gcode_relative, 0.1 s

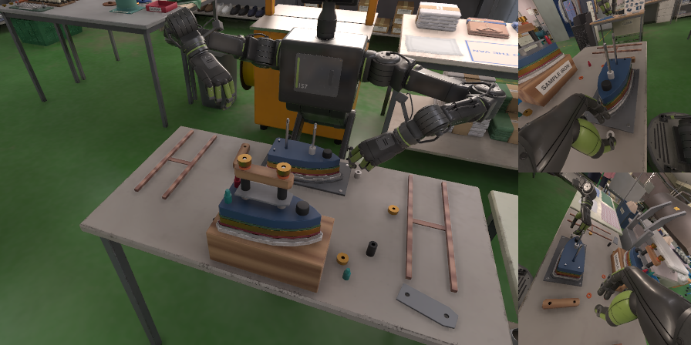R 470 -194 222, -4 2 -100, 40 92 0, 16, tips 15 31 125, 24 62 125, 6 62 125, -10 40 66, -22 40 59. L 393 211 63, -32 -23 -92, -59 80 0, 33, tips 15 -22 125, 24 -71 126, 6 -71 126, -10 -40 66, -21 -39 60. Base. Camera 1228 191 667, -72 -26 -64, -34 94 0

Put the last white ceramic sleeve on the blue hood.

T1 G91 G1 X0.0 Y0.0 Z0.0 A0.0 B0.0 C0.0 S15.9
T2 G91 G1 X-0.1 Y-0.5 Z-7.1 A0.0 B0.0 C0.0 S30.8
T2 M100 (thumb) -0.1 -2.1 0.0
T2 M100 (index) 0.0 2.0 0.0
T2 M100 (middle) 0.0 2.1 0.0
